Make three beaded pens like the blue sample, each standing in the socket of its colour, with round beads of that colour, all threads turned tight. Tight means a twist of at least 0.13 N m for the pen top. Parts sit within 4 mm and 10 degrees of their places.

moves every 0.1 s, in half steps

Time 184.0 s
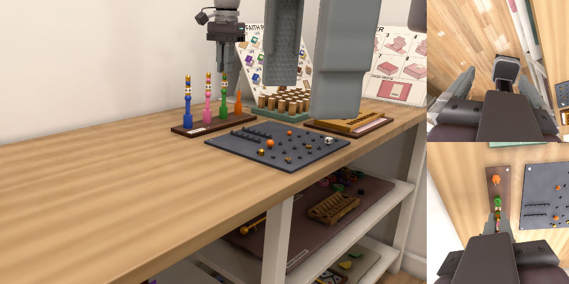C519 R508542514500600500574500432012e547438479 L517515317500600499485501599094e568412326

R503498497501608499500
R503498497501610499500
R501498499500610500500
R503498500500610500500
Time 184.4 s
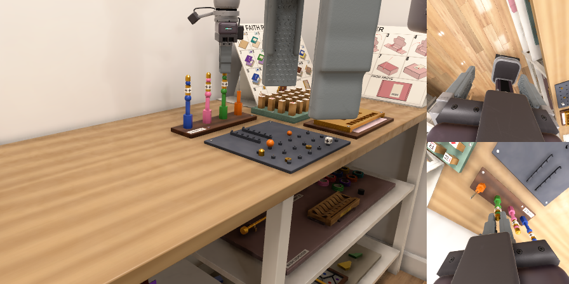C519 R508542514501600500512500401012e547438479 L517515317500600499485501599094e568412326

R503498500500604500500
R503498497500564500500
R503498497500524500500
hold
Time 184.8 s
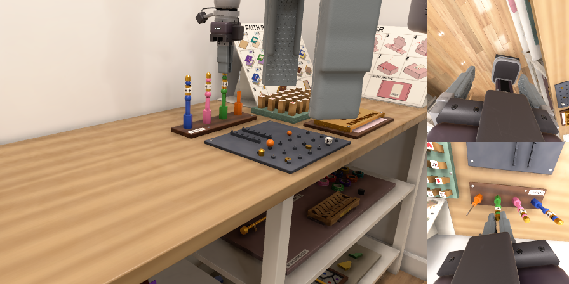C519 R508542514500600499453500412012e547438479 L517515317500600499485501599094e568412326

hold
R501498499500500500510
hold
hold
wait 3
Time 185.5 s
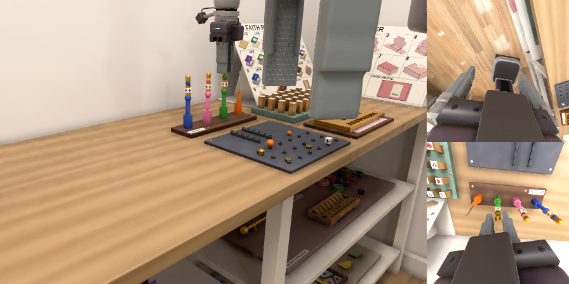C519 R508542514500600499453500412022e547438479 L517515317500600499485501599094e568412326

hold
hold
R504498498500492500500
R504498498500454500500
R501498499500414500500
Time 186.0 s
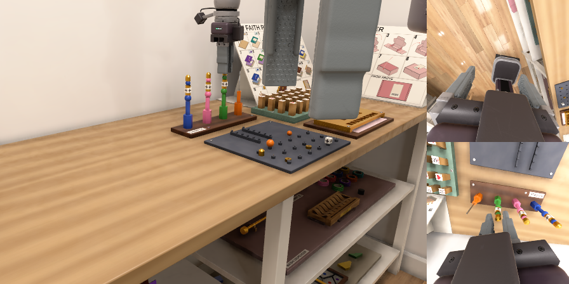C519 R508542514501600499459500409022e547438479 L517515317500600499485501599094e568412326

R501498499501394501500
R503498497499388501500
R501496499499390501500
R503498500500390500500
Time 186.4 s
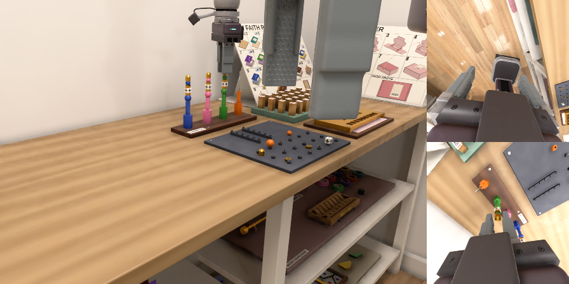C519 R508542514500600500545499411022e547438479 L517515317500600499485501599094e568412326

R503498500500390500500
R501498499499390501500
R503498497499390501500
R503498497500390500500
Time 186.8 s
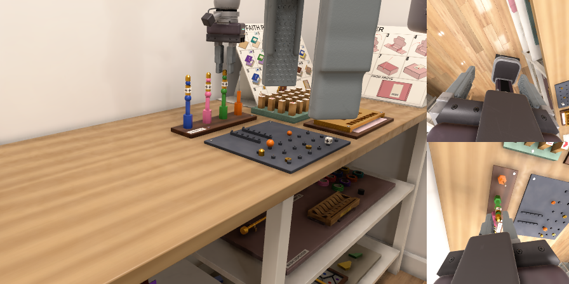C519 R508542514500600500596500472022e547438479 L517515317500600499485501599094e568412326

R503498497500388500500
R501498499500390500500
R503498500500390500500
R501498499500390500500
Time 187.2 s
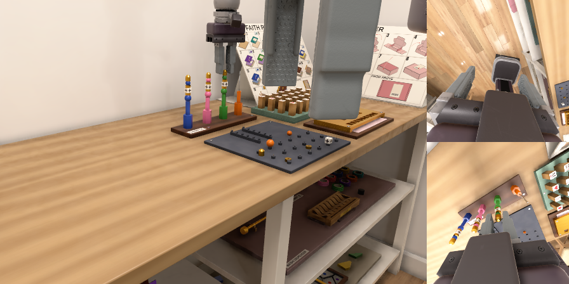C519 R508542514501600500585500553022e547439479 L517515317500600499485501599094e568412326

R501498499499390501500
R503498497499390501500
R504498498500390500500
R503498500500390500500
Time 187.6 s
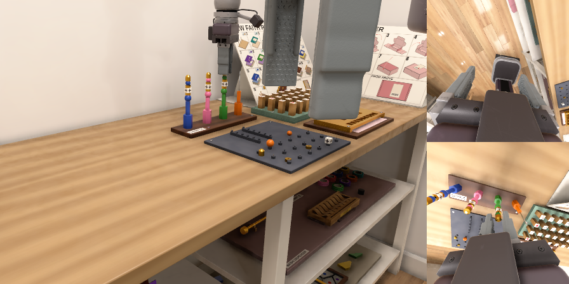C519 R508543514500600500519500598022e547439479 L517515317500600499485501599094e568412326

R501498499500390500500
R501498499500392500500
R501496499500390500500
R503498497499390501500
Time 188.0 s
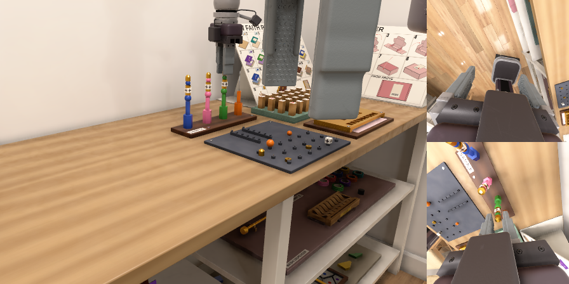C519 R508543514501600500449501586022e547439479 L517515317500600499485501599094e568412326

R503498497499390501500
R503498500500390500500
R503498500501388501500
R503498497499390501500
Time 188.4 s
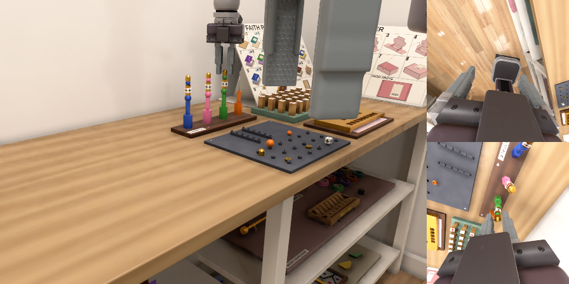C519 R508543514500600500401500511022e547439479 L517515317500600499485501599094e568412326

R503498497499390501500
R501498499500398500500
R501498499500436500500
hold
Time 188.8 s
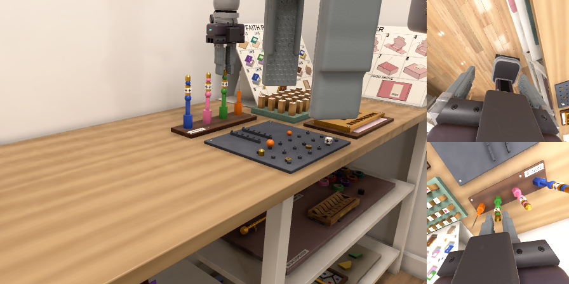C519 R508543514501600500417500445022e547440479 L517515317500600499485501599094e568412326

Re496492502
hold
R504498498
hold
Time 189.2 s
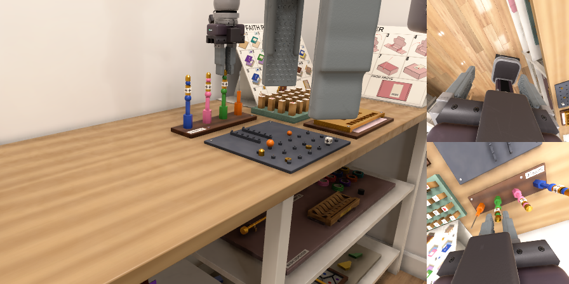C519 R508543514501600499417500444022e547439479 L517515317500600499485501599094e568412326

R501496499501500501487
R501496499
hold
hold
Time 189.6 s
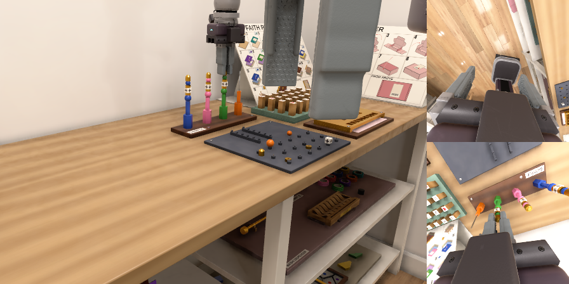C519 R508543514500600500417500444012e547439479 L517515317500600499485501599094e568412326

R501498499500508500500
R503498497500546500496
R504498498500586500500
R503498500500606500500
